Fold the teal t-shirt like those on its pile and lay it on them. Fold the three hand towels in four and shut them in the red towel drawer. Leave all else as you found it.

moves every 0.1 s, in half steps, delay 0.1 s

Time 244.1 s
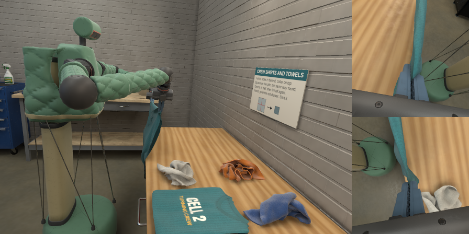C514 R484567547490595530599505515002e419527424 L455592701506563423401493486003e340527801

R585544513494500503500 L568542509
R579540512494500501500 L564538508502498502500
R577538510 L562536508
R572538509496500501500 L558534507
R568536509496500499500 L554532508502500500500
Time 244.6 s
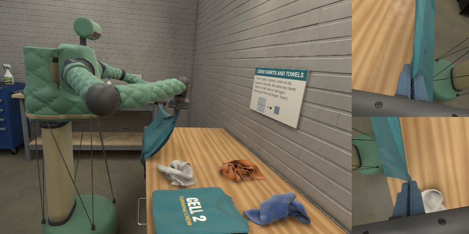C514 R506579550488596526599508515002e435533433 L473603704506564423401492486003e357535799

R566534510496500499500 L554532508
R568532507496500499500e551516542 L556530509
R568532509496500499500e552514544 L558528507502500500500
R570530509496500499500 L558528507
R570530509496500499500 L556528507e564522480
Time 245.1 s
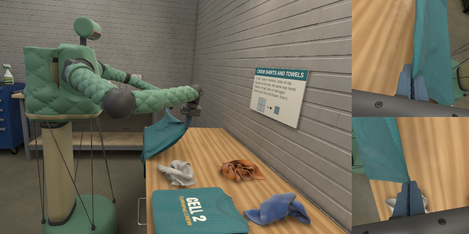C514 R524589553488597523598509515002e447538443 L488612706505565424401492486003e371542796

R566528508496500499500 L554526508502498500500
R564526508496500499500 L554522508
R566526508496500499500 L556522507502500500500
R566526508494500499500 L556522507
R564526508 L556522507502500502500
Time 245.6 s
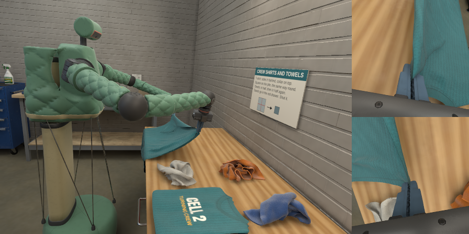C514 R542597555487597519598510515002e457542454 L503619708505565425401492486003e383547792

R562524508496500499500 L554520508e560516472
R560522507496500499500 L554516508502500500500e562516470
R560520507495500497500 L554514508504500497500
R560520507495500495500 L554514506
R560520509497500494500 L554514506503498495500
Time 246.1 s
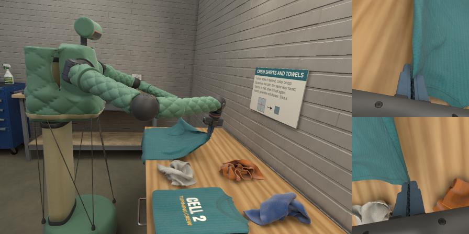C514 R559604558488598515598510515002e467544466 L518625710505567426401492486003e396551786

R560520507497500494500 L556514507
R560520507497500492500 L556514509501500496500e560522460
R562518508495500493500 L558512507501500496500e566518457
R560518507495500495500 L556510507
R558516507497500494500 L554510506504498497500
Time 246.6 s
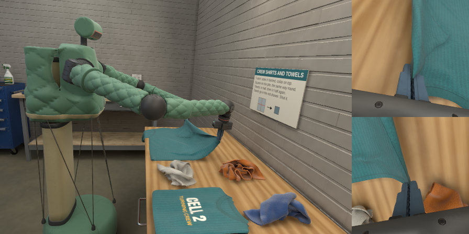C514 R576610560492599512599506515002e475546478 L533629713507567426401495486003e408555778

R556516507497500494500 L552510506503500495500
R552516506497500492500 L552508506503500495500
R550516506495500493500 L550510506e562518447
R547516505495500495500 L547510505504500497500e560512448
R545516505497500494500 L545508505503500495500e559512448
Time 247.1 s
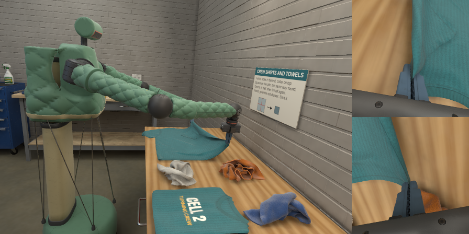C514 R590615562497600509599502514002e481547491 L547633715509568428401498486003e419558770

R541518504497500494500 L541506506
R535518504497500492500 L537506504502498498500
R533520503497500492500 L535506503
R531520503498500490500 L533506505502500500500
R529518503499500492500 L531504503
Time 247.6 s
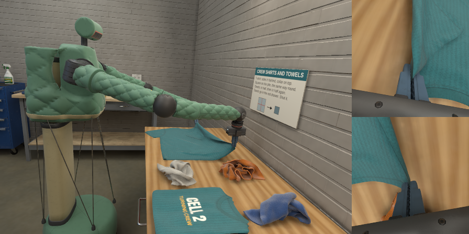C514 R601621564501600506599498515002e486548503 L558636716511569429401500485003e428560762

R516510499499500494500 L518502501
hold
hold
hold
R498496498
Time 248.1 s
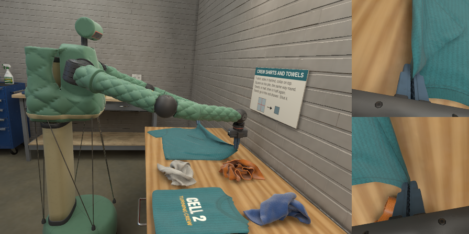C514 R604623564505600506599494515002e487549506 L562637717510570429401500486003e433561757

hold
R500500500 L500498498
R502500502 L502498498
R502498502 L502498498
hold
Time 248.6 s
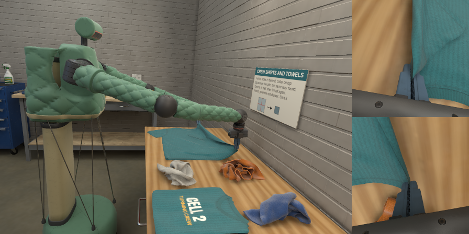C514 R605624565505600506599495515002e487549507 L562638717510570429401500486003e433561756

hold
hold
hold
R510508498499500496500 L510500500502500500500
R520518501499500494500 L523504502
R523522502499500492500 L531504501502500500500
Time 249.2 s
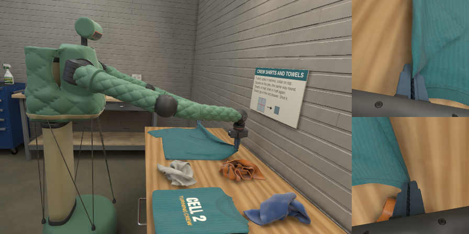C514 R606624565506600506599494515002e487550509 L563638717510570429401500486003e434562755

R518518501499500492500 L525504502
R510510500 L512498500
L502494500
hold
hold
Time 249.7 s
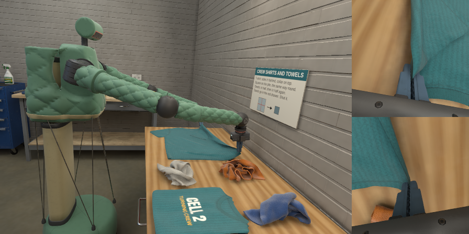C514 R610629566510599505598490515002e488551513 L569640718510570430401500486003e440562749

hold
hold
hold
hold
hold
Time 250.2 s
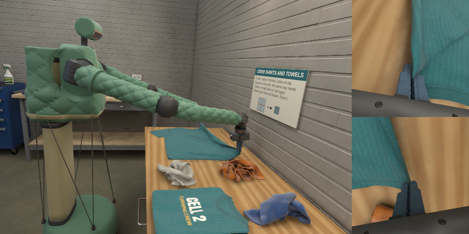C514 R610629566510599505598490515002e488551513 L569639718510570430401500486003e440562748

hold
hold
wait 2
R483484497499500494500
R471472495498500490500 L496496499
R462468492500500490500
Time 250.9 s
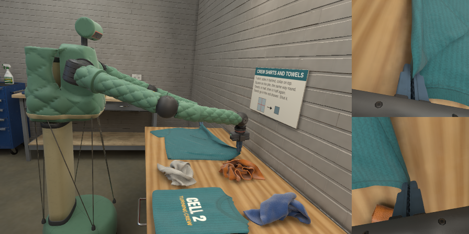C514 R609628566511599504598488515002e487551511 L569640718510570430401500486003e440562748

R461472494501500492500
R461478494500502490500
R463482496500502490500
R463488496500500490500
R461492496499500492500
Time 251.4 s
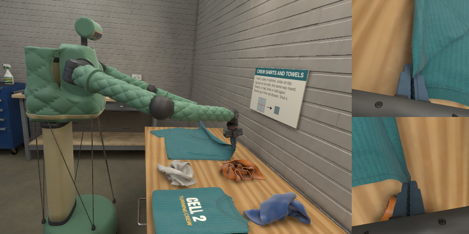C514 R600622564521598504597479514002e482549493 L569639718510570430401500486003e440562749

R459496494500500490500
R459500494502500489500
R457508495502500488500
R457512497502500488500e484508476
R457516495502500488500e484512478
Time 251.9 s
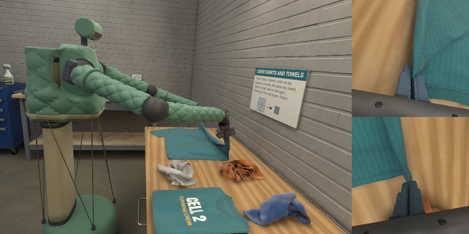C514 R590623563530595504594470514002e475550481 L569639718510570430401500486003e440562748

R459516496502500489500
R461520496502500489500
R463520496502500489500
R465520496502500488500
R467520497502500488500
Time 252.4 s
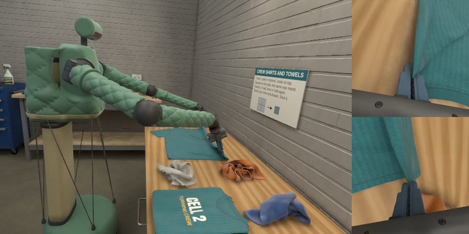C514 R580628562540592506591460513002e469552471 L569639718510570430401500486003e440562748

R469522497502500488500
R471524499502498488500
R473526498502500488500
R475528496502500488500
R477528498502500488500
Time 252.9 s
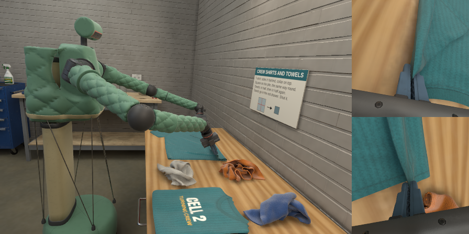C514 R573635561549587507586450513002e463556465 L569639718510570430401500486003e440563748

R479528497502500488500
R486516500
hold
R498496500
hold
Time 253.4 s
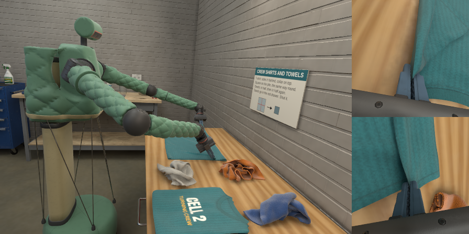C514 R569640561556583508582444512002e459560463 L569639718510570430401500486003e440563748

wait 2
R496496501500500500515 L500496500500500500514
R496496499500500500526 L502498500500500500521
R494494499 L504498499
R492494499 L506498501
R492492499 L511498502
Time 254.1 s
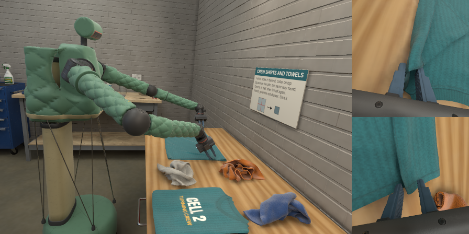C514 R568640561555583508582444512028e459559462 L570640718510570430401500486024e442563746

R490492500 L514500502
R488488500 L519500505
R486488498 L517498503
R485484496 L511496506
R483482497 L505496505
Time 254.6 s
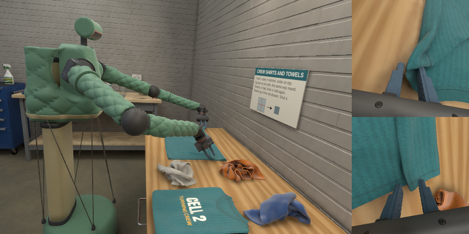C514 R566638561556583508582444512028e458559460 L575640719510570430401500486024e448563737

R480480499499500504500 L497492507
R478478500497500509500 L490488512
R475472498498500512500 L487480518
R473468498498500512500 L487472522
R471464499498500512500e511480504 L486466529
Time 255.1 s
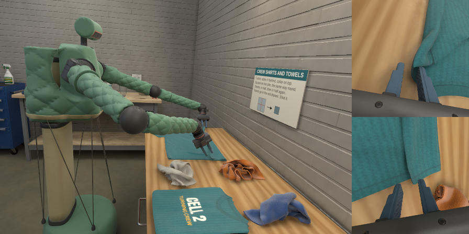C514 R561634560551586507585448512028e457556458 L576639722510570430401500486024e451562734

R469460497498500512500e511478502 L485460533
R469456495498500512500e508480501 L483456535
R469458495498500511500 L483456535
R479470497499500506500 L486468525e526484470
Le532492456
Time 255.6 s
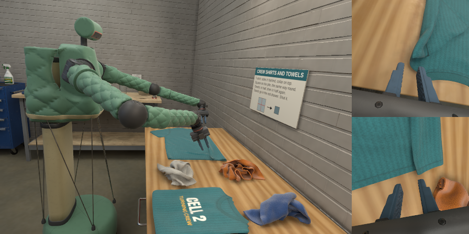C514 R554624559542591506590458513028e456549455 L575630731510571430401500486024e448558741

R498498500500500502500
hold
hold
hold
hold
